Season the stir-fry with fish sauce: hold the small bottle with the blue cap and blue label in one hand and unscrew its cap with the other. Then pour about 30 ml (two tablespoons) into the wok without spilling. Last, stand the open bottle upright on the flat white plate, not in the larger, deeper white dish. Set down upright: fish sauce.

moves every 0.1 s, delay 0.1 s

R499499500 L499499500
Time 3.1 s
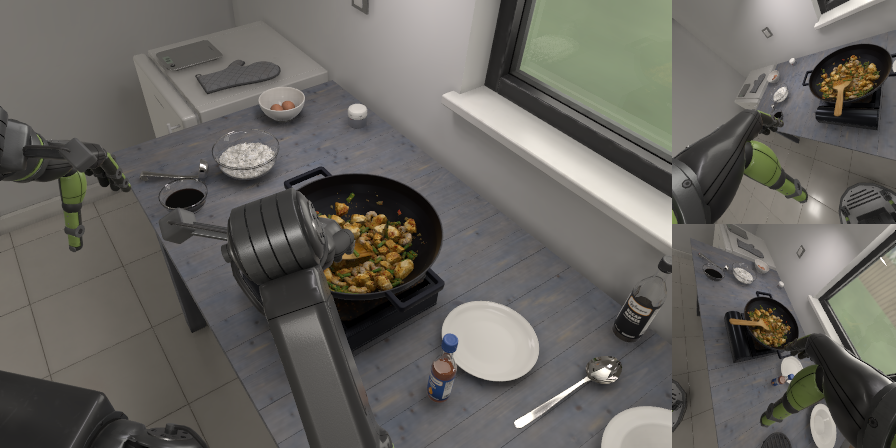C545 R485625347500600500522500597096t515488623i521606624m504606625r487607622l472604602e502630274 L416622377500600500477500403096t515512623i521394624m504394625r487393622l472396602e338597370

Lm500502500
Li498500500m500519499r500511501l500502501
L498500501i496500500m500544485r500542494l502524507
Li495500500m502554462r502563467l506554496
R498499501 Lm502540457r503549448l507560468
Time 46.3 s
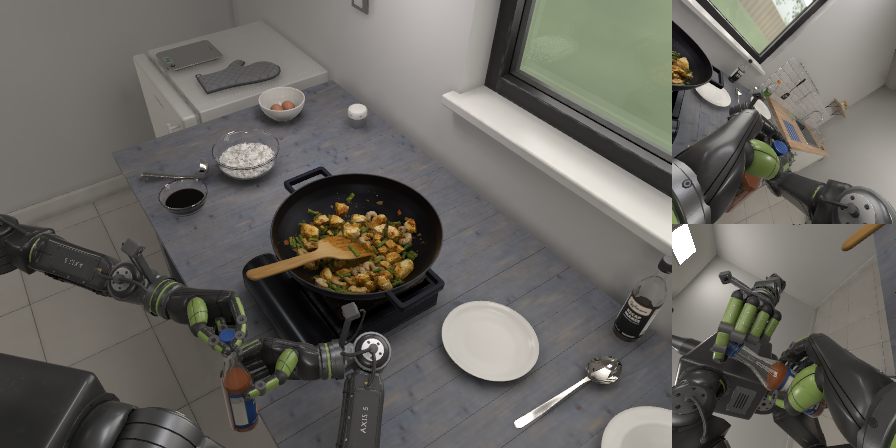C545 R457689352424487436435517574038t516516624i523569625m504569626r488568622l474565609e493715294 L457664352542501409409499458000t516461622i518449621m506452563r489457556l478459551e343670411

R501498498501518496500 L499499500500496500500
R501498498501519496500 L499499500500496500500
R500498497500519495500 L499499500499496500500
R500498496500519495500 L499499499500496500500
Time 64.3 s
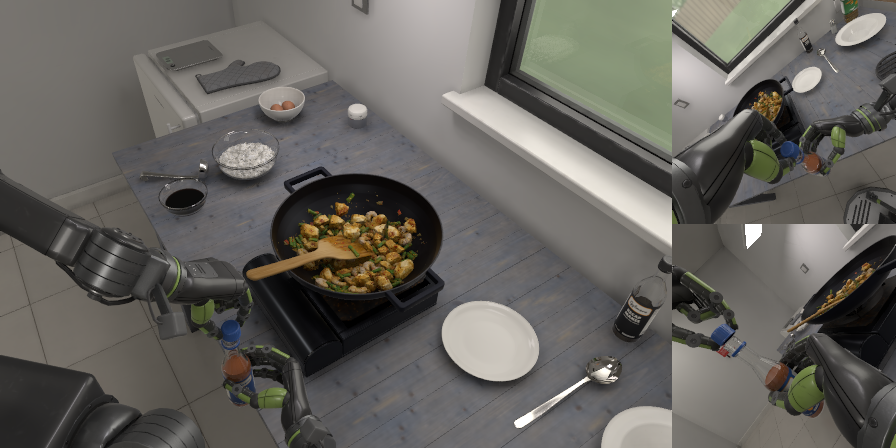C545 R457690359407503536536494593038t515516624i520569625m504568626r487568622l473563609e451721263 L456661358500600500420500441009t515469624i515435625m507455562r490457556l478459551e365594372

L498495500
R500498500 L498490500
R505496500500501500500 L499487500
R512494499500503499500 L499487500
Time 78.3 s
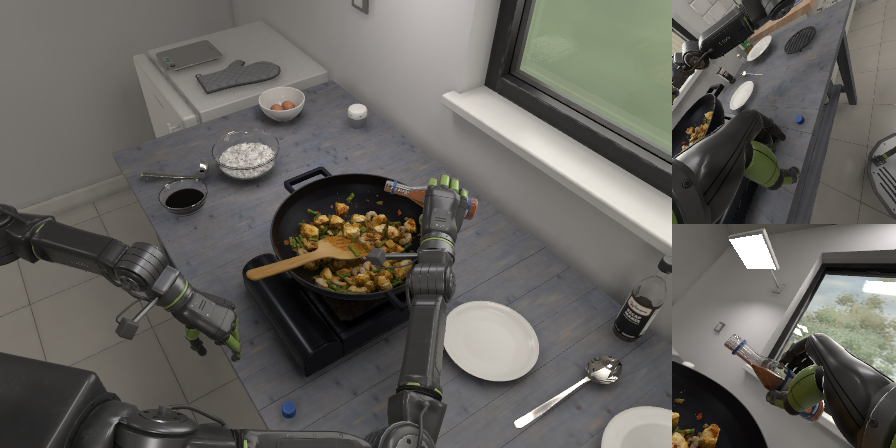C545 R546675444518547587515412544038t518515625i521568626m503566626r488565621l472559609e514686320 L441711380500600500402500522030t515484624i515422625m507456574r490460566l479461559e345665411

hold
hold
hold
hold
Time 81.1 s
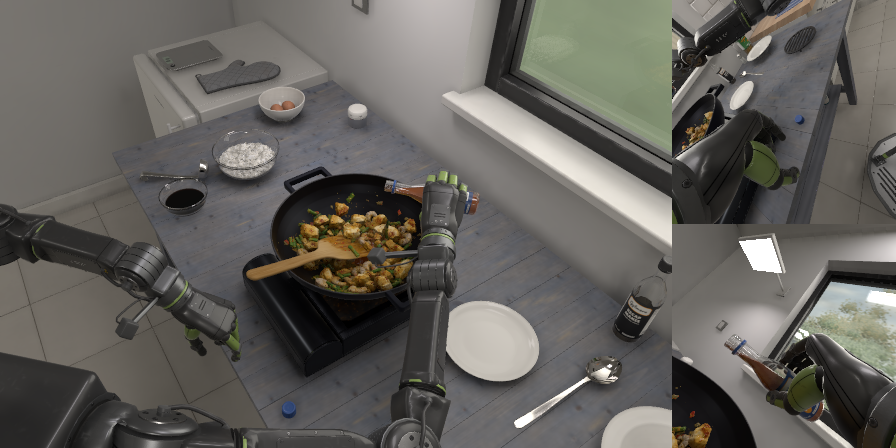C545 R546673444522547586507412546038t518515625i521568626m503566626r488565621l472559609e515683319 L441711380500600500402500522030t515484624i515422625m507456574r490460566l479461559e345665411

hold
R498498498500500499500
hold
R498497499
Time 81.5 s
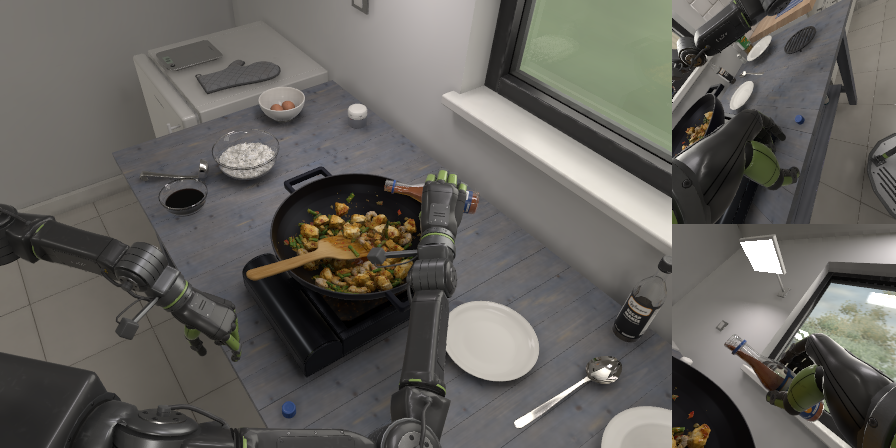C545 R546673444522547586507412547038t518515625i521568626m503566626r488565621l472559609e515683319 L441711380500600500402500522030t515484624i515422625m507456574r490460566l479461559e345665411

hold
hold
hold
hold
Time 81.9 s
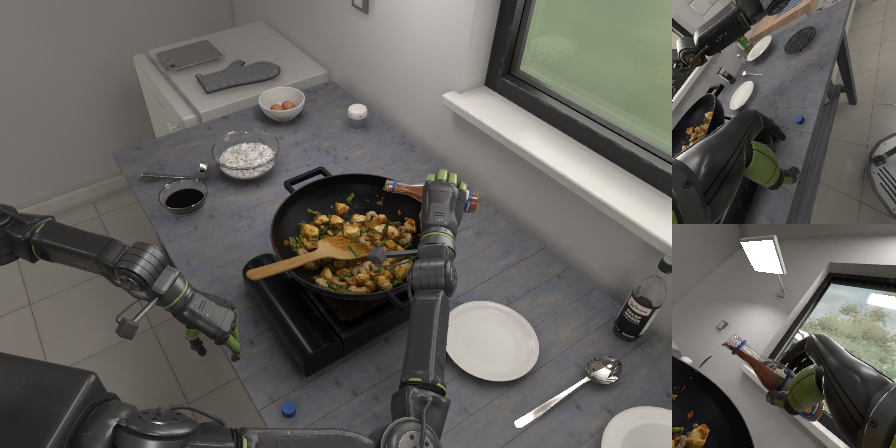C545 R546672444522547586507412547038t518515625i521568626m503566626r488565621l472559609e515682319 L441711380500600500402500522030t515484624i515422625m507456574r490460566l479461559e345665411

hold
hold
hold
hold
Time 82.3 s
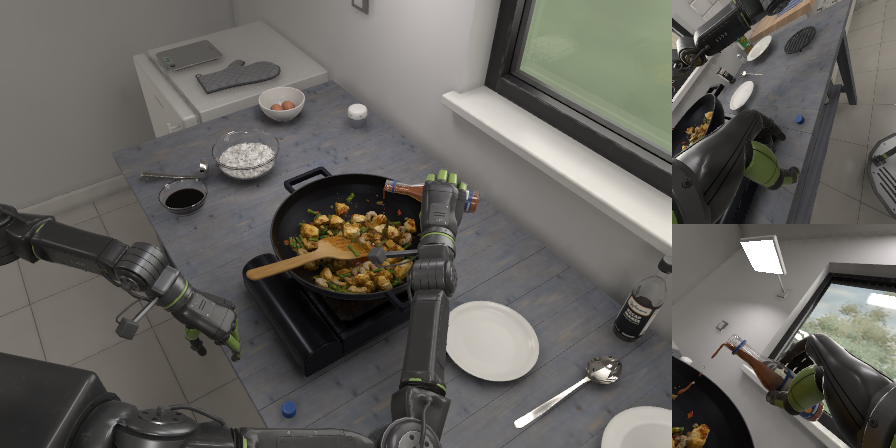C545 R546672444522547586507412547038t518515625i521568626m503566626r488565621l472559609e515682319 L441711380500600500402500522030t515484624i515422625m507456574r490460566l479461559e345665411

hold
hold
hold
hold
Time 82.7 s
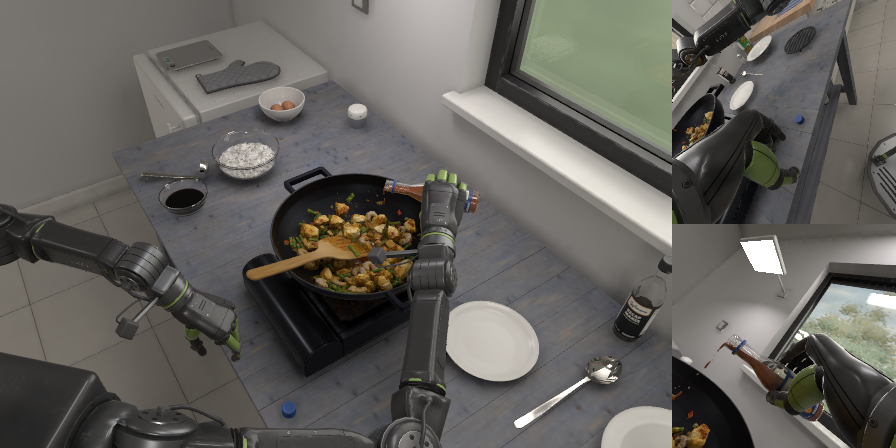C545 R546672444522547586507412547038t518515625i521568626m503566626r488565621l472559609e515682319 L441711380500600500402500522030t515484624i515422625m507456574r490460566l479461559e345665411

hold
hold
hold
hold
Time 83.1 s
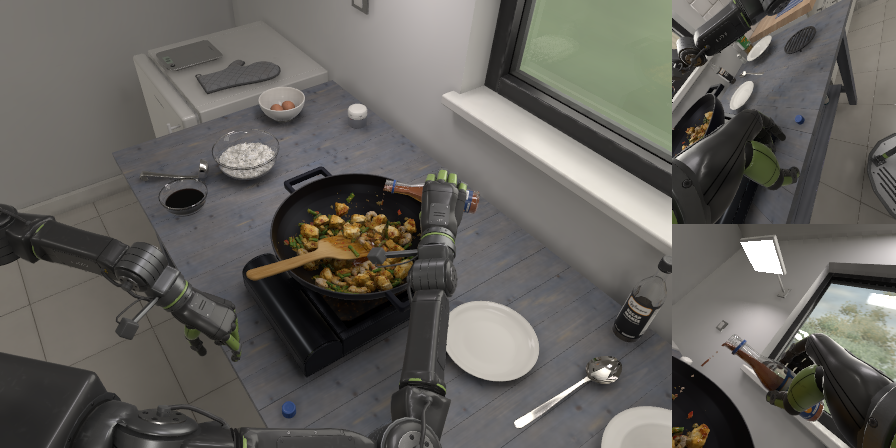C545 R546672444522547586507412547038t518515625i521568626m503566626r488565621l472559609e515682319 L441711380500600500402500522030t515484624i515422625m507456574r490460566l479461559e345665411

R498500498500500502500
R498503498501500505500
R498504498502500506500
R498503499502500505500
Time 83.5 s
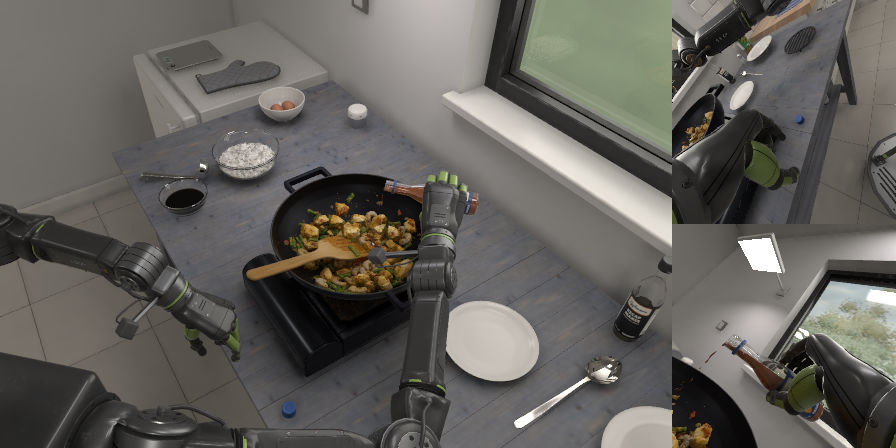C545 R546674444520547586511412546038t518515625i521568626m503566626r488565621l472559609e515684319 L441711380500600500402500522030t515484624i515422625m507456574r490460566l479461559e345665411

R497501499501500504500
R497500499500500503500
hold
hold
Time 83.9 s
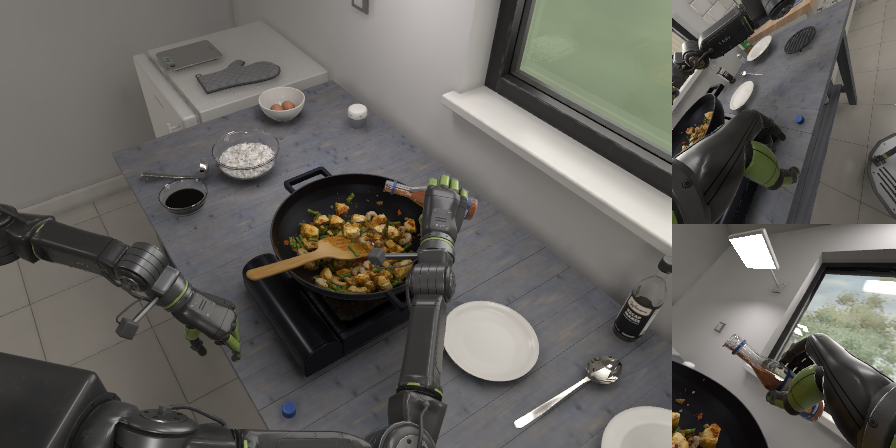C545 R545675444517547586516412545038t518515625i521568626m503566626r488565621l472559609e514685320 L441711380500600500402500522030t515484624i515422625m507456574r490460566l479461559e345665411

hold
hold
hold
hold
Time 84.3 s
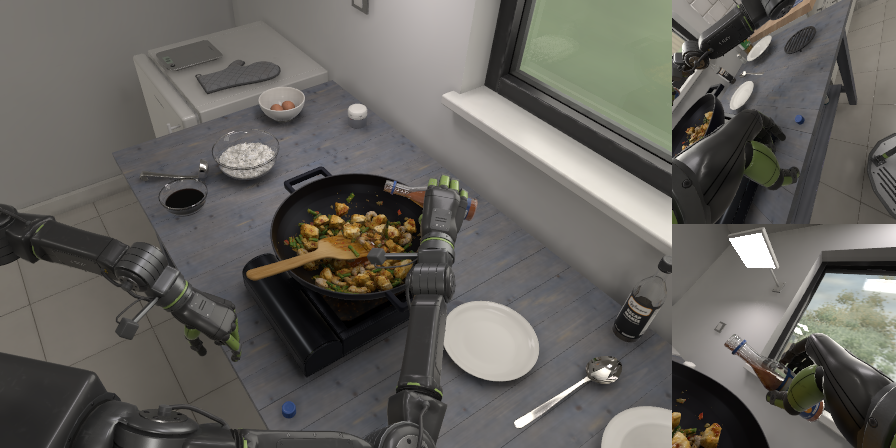C545 R545675444517547586516412545038t518515625i521568626m503566626r488565621l472559609e514685320 L441711380500600500402500522030t515484624i515422625m507456574r490460566l479461559e345665411

hold
hold
hold
hold
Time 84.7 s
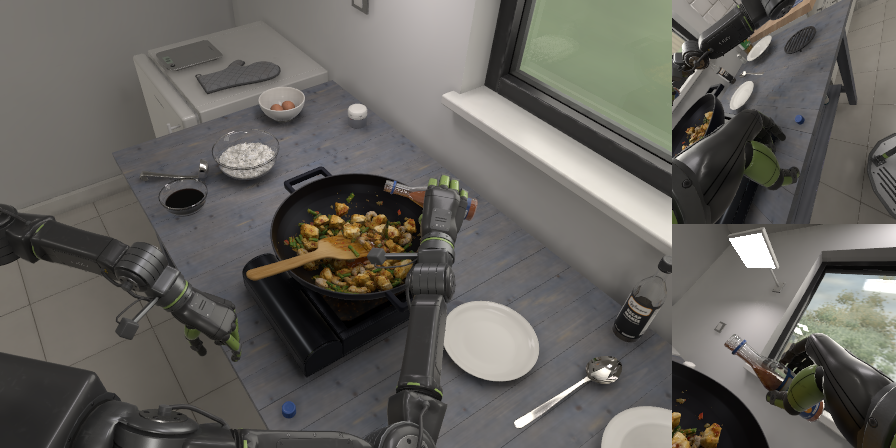C545 R545675444517547586516412545038t518515625i521568626m503566626r488565621l472559609e514685320 L441711380500600500402500522030t515484624i515422625m507456574r490460566l479461559e345665411

hold
hold
hold
hold
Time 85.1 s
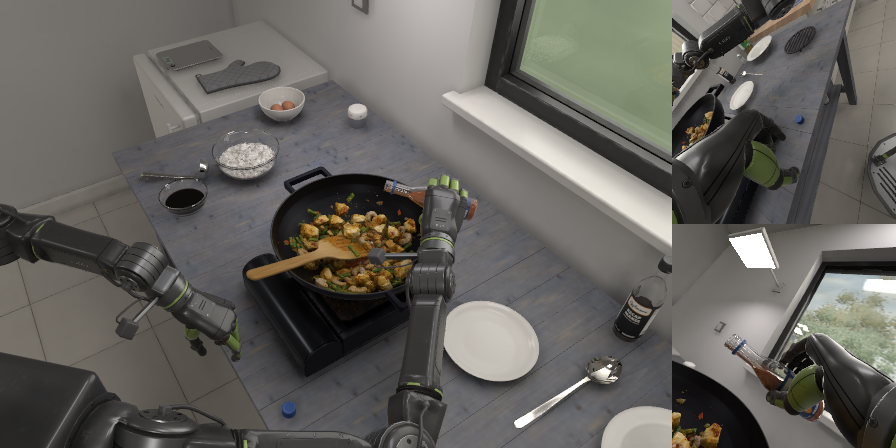C545 R545675444517547586516412545038t518515625i521568626m503566626r488565621l472559609e514685320 L441711380500600500402500522030t515484624i515422625m507456574r490460566l479461559e345665411

hold
hold
hold
hold
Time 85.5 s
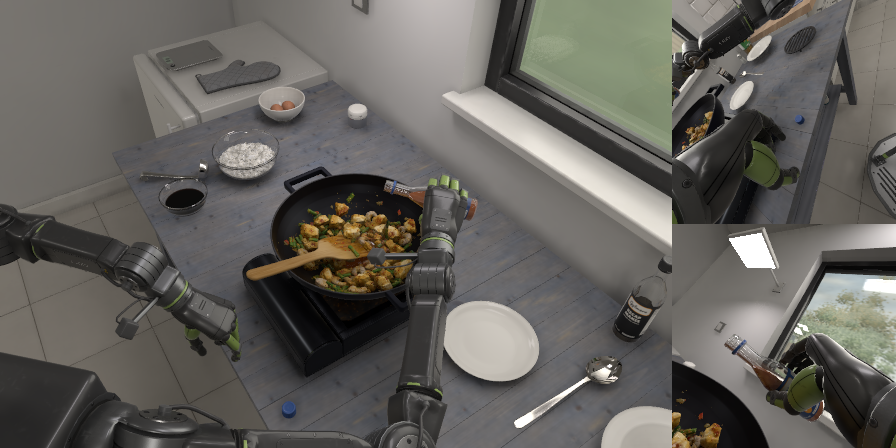C545 R545675444517547586516412545038t518515625i521568626m503566626r488565621l472559609e514685320 L441711380500600500402500522030t515484624i515422625m507456574r490460566l479461559e345665411

hold
hold
hold
hold
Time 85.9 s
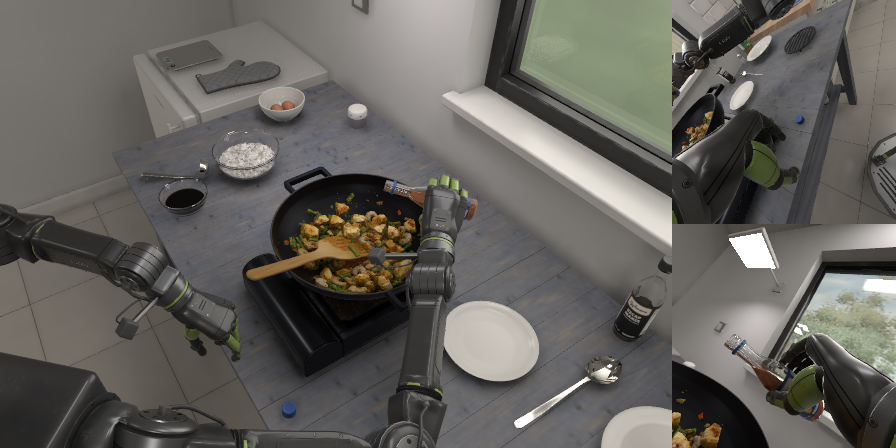C545 R545675444517547586516412545038t518515625i521568626m503566626r488565621l472559609e514685320 L441711380500600500402500522030t515484624i515422625m507456574r490460566l479461559e345665411

hold
hold
hold
hold
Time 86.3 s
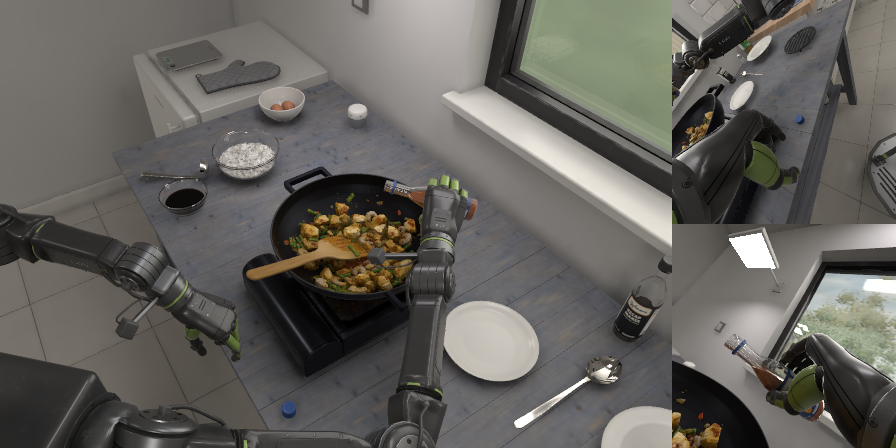C545 R545675444517547586516412545038t518515625i521568626m503566626r488565621l472559609e514685320 L441711380500600500402500522030t515484624i515422625m507456574r490460566l479461559e345665411

hold
hold
hold
hold
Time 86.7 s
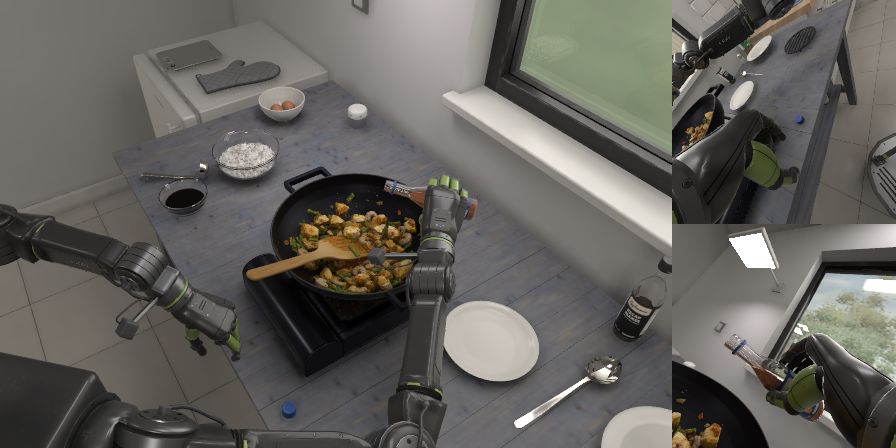C545 R545675444517547586516412545038t518515625i521568626m503566626r488565621l472559609e514685320 L441711380500600500402500522030t515484624i515422625m507456574r490460566l479461559e345665411

hold
hold
hold
hold
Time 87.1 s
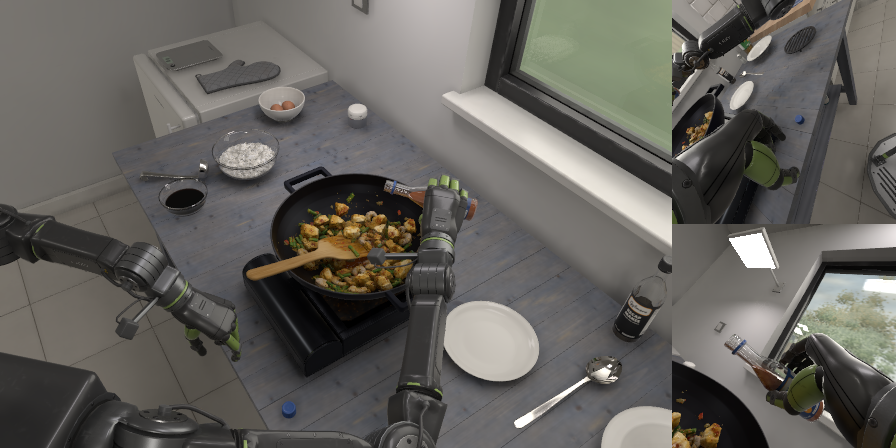C545 R545675444517547586516412545038t518515625i521568626m503566626r488565621l472559609e514685320 L441711380500600500402500522030t515484624i515422625m507456574r490460566l479461559e345665411

hold
hold
hold
hold
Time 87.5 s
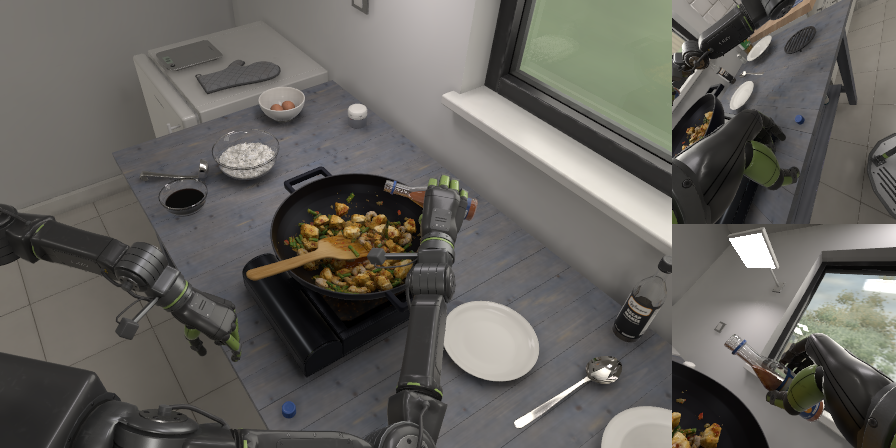C545 R545675444517547586516412545038t518515625i521568626m503566626r488565621l472559609e514685320 L441711380500600500402500522030t515484624i515422625m507456574r490460566l479461559e345665411

hold
hold
hold
hold
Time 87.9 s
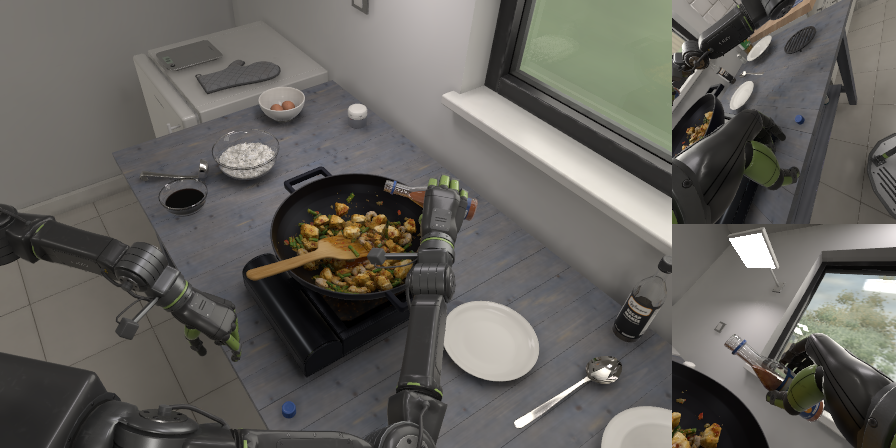C545 R545675444517547586516412545038t518515625i521568626m503566626r488565621l472559609e514685320 L441711380500600500402500522030t515484624i515422625m507456574r490460566l479461559e345665411

hold
hold
hold
hold
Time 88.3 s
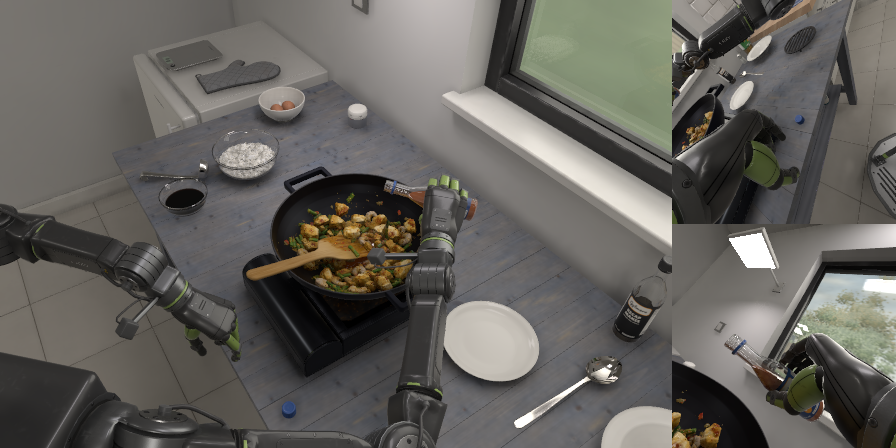C545 R545675444517547586516412545038t518515625i521568626m503566626r488565621l472559609e514685320 L441711380500600500402500522030t515484624i515422625m507456574r490460566l479461559e345665411

hold
hold
hold
hold
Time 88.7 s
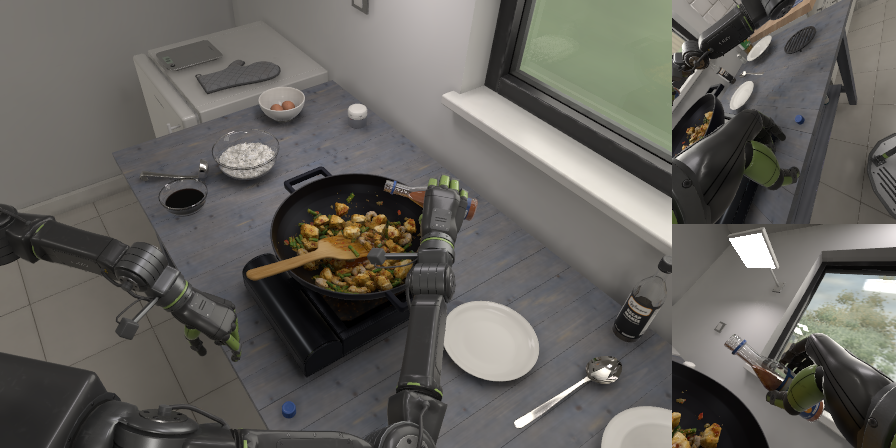C545 R545675444517547586516412545038t518515625i521568626m503566626r488565621l472559609e514685320 L441711380500600500402500522030t515484624i515422625m507456574r490460566l479461559e345665411

hold
hold
hold
hold
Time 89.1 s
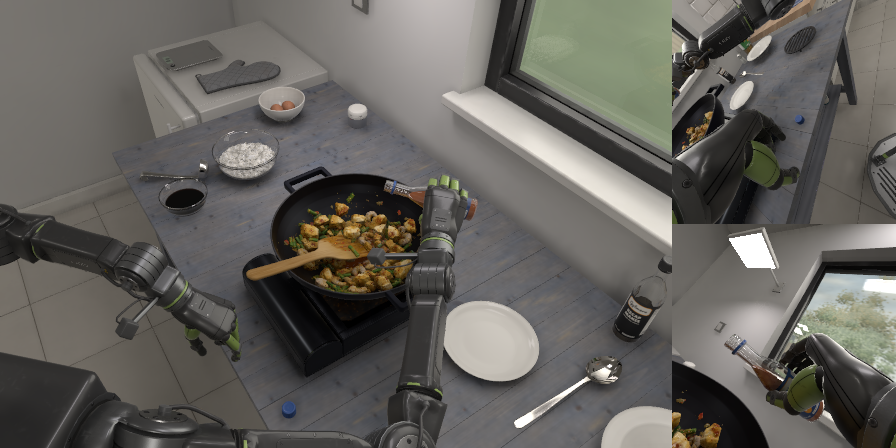C545 R545675444517547586516412545038t518515625i521568626m503566626r488565621l472559609e514685320 L441711380500600500402500522030t515484624i515422625m507456574r490460566l479461559e345665411

hold
hold
hold
hold
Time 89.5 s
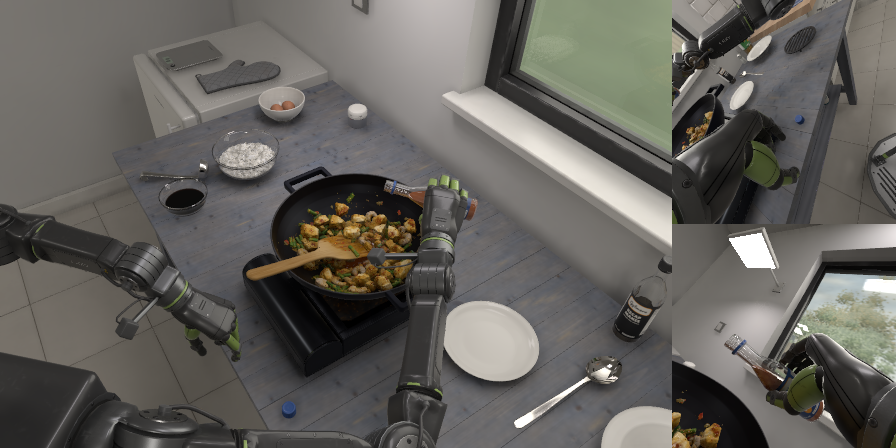C545 R545675444517547586516412545038t518515625i521568626m503566626r488565621l472559609e514685320 L441711380500600500402500522030t515484624i515422625m507456574r490460566l479461559e345665411

hold
hold
hold
hold
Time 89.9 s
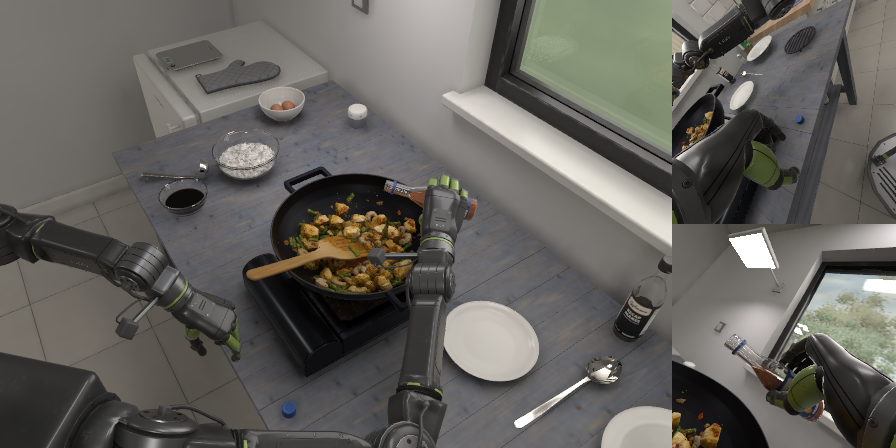C545 R545675444517547586516412545038t518515625i521568626m503566626r488565621l472559609e514685320 L441711380500600500402500522030t515484624i515422625m507456574r490460566l479461559e345665411

hold
hold
hold
hold
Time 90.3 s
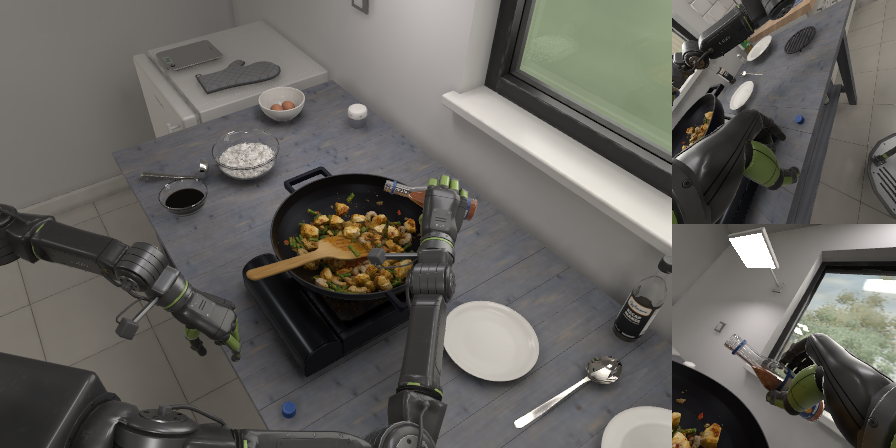C545 R545675444517547586516412545038t518515625i521568626m503566626r488565621l472559609e514685320 L441711380500600500402500522030t515484624i515422625m507456574r490460566l479461559e345665411

hold
hold
hold
hold
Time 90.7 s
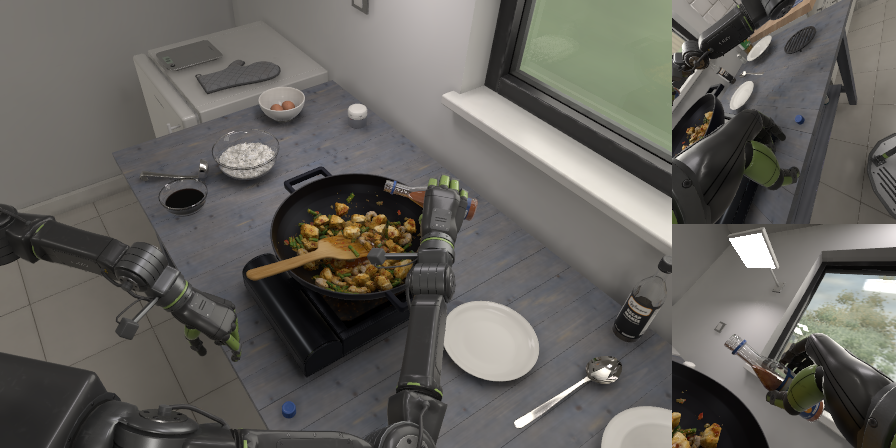C545 R545675444517547586516412545038t518515625i521568626m503566626r488565621l472559609e514685320 L441711380500600500402500522030t515484624i515422625m507456574r490460566l479461559e345665411

hold
hold
hold
hold
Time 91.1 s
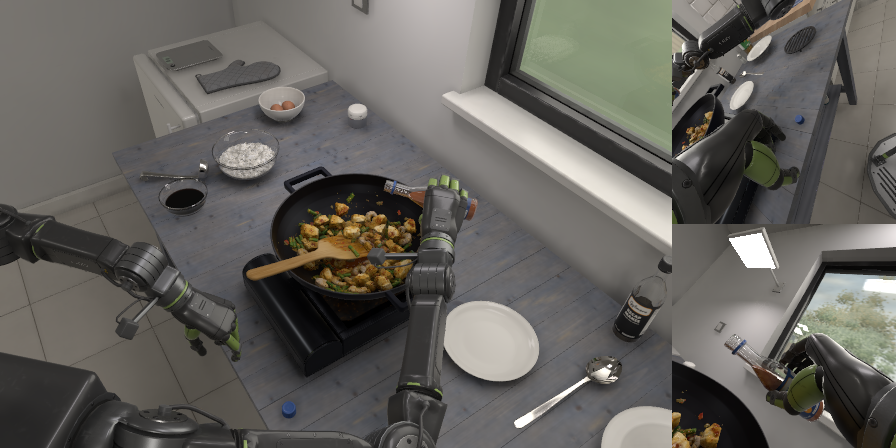C545 R545675444517547586516412545038t518515625i521568626m503566626r488565621l472559609e514685320 L441711380500600500402500522030t515484624i515422625m507456574r490460566l479461559e345665411

hold
hold
hold
hold
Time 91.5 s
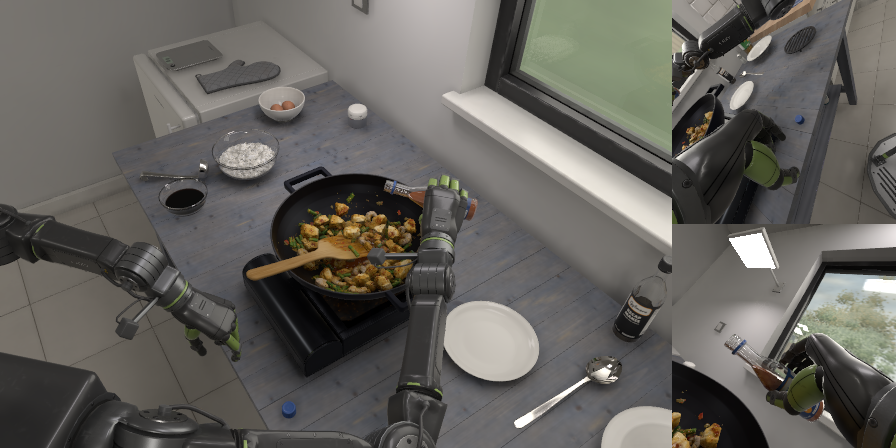C545 R545675444517547586516412545038t518515625i521568626m503566626r488565621l472559609e514685320 L441711380500600500402500522030t515484624i515422625m507456574r490460566l479461559e345665411

R498497498501500502500
R497496499502500505500
R496495499502500508500
R496495499503500510500
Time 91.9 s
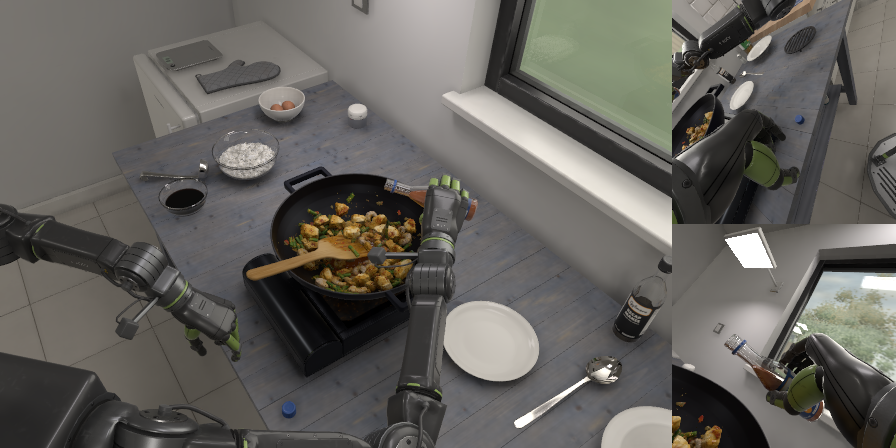C545 R545675444515546587521412543038t518515625i521568626m503566626r488565621l472559609e514687320 L441711380500600500402500522030t515484624i515422625m507456574r490460566l479461559e345665411

R496494499503500512500
R495494499503500513500
R496493499503500513500
R498494498504501513500
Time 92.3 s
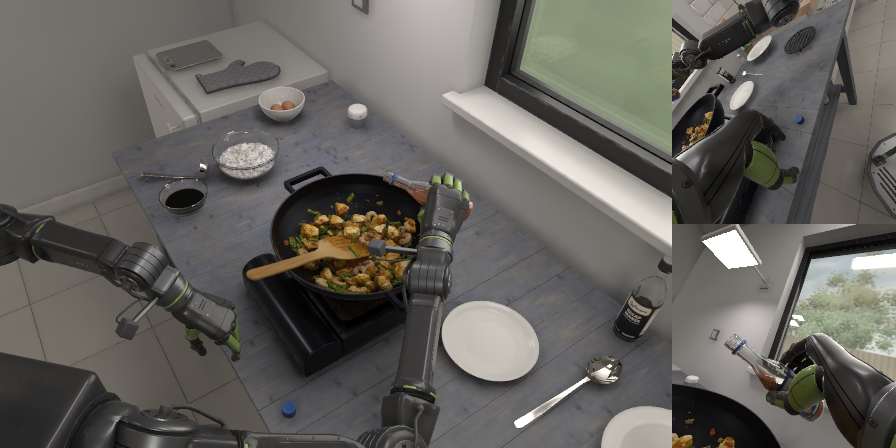C545 R544673444505544590539417539038t518515625i521568626m503566626r488565621l472559609e511692322 L441711380500600500402500522030t515484624i515422625m507456574r490460566l479461559e345665411

R502494494504501514500e495508502
R507495490504501514500e498504498
R515493485505502515500e500502494
R521497481505503516500e501502492
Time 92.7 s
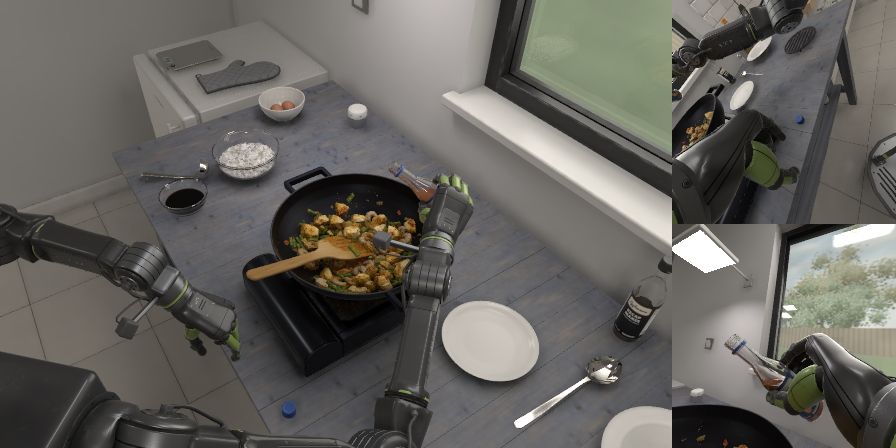C545 R546671442498539592555423534038t518515625i521568626m503566626r488565621l472559609e509695321 L441711380500600500402500522030t515484624i515422625m507456574r490460566l479461559e345665411

R526496477506504516500e502499489
R528496475506504516500e503497488
R529496475506504516500
R529498475505504516500
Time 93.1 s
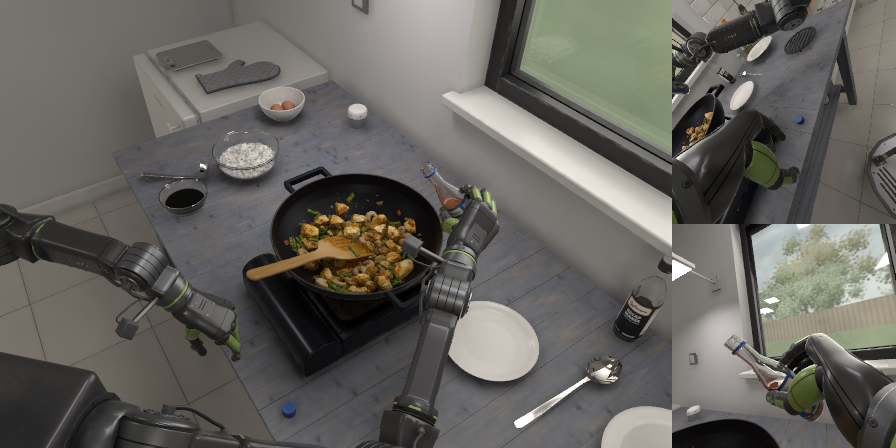C545 R558670432495530595574437524038t518515625i521568626m503566626r488565621l472559609e510695316 L441711380500600500402500522030t515484624i515422625m507456574r490460566l479461559e345665411

R526503475505504516500
R523510476506505516500
R518521478505505516500
R514529479505505515500
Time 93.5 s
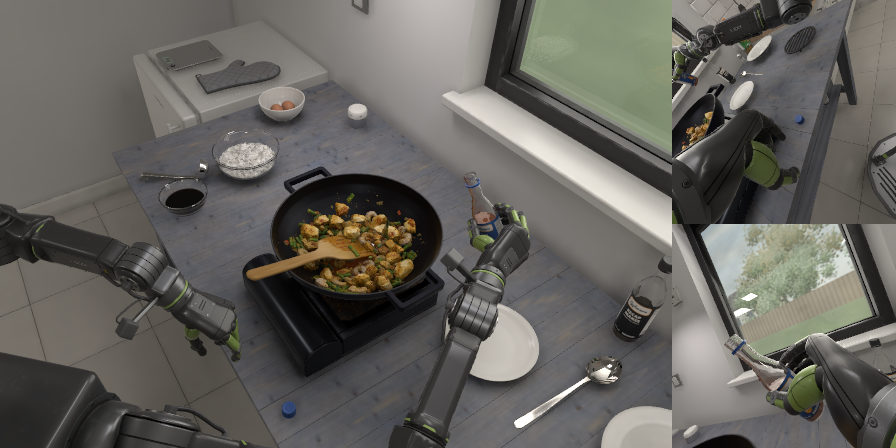C545 R570673422495520598588456514038t518515625i521568626m503566626r488565621l472559609e509698311 L441711380500600500402500522030t515484624i515422625m507456574r490460566l479461559e345665411

R510537479505506516500
R508542479505506516500
R506544480505506516500
R506545480505507516500
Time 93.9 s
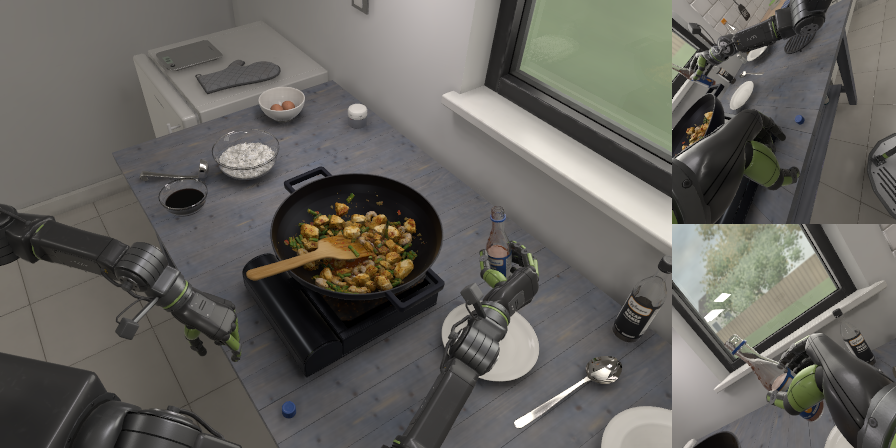C545 R575690413499512599597477504038t518515625i521568626m503567626r488566621l472559609e501709309 L441711380500600500402500522030t515484624i515422625m507456574r490460566l479461559e345665411

R505546482504507514500
R504544484504506510500
R501539490502506502500
R498532495499505495500
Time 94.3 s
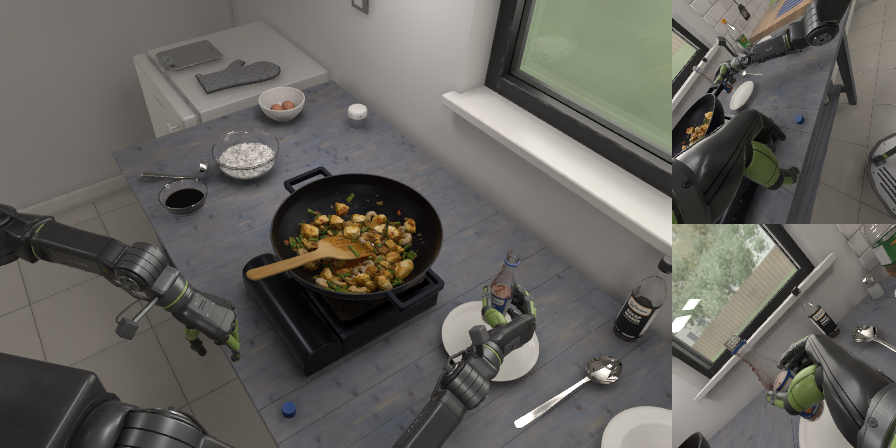C545 R578711406507507600600495493038t518515625i521568626m503567626r488566621l472559609e495715308 L441711380500600500402500521030t515484624i515422625m507456574r490460566l479461559e345665411

R496522499499503495500
R497514500
R498506500
R499500499
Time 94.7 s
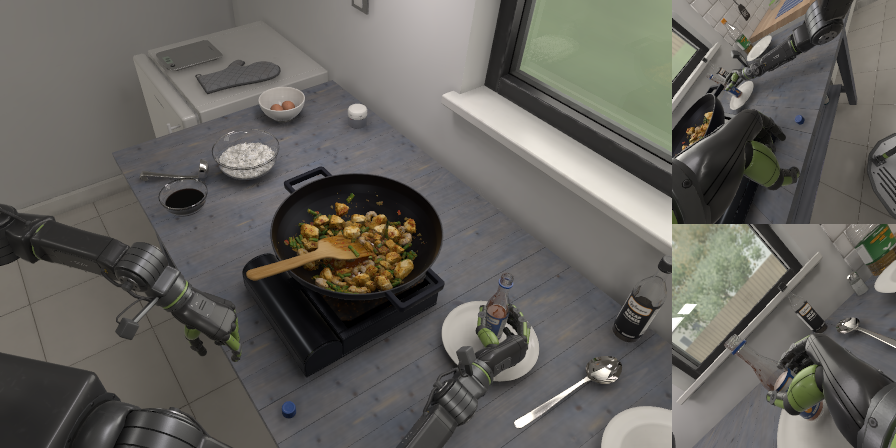C545 R578720406511507599599490490038t518515625i521568626m503567626r488566621l472559609e496714307 L441711380500600500402500522030t515484624i515422625m507456574r490460566l479461559e345665411

hold
hold
hold
hold
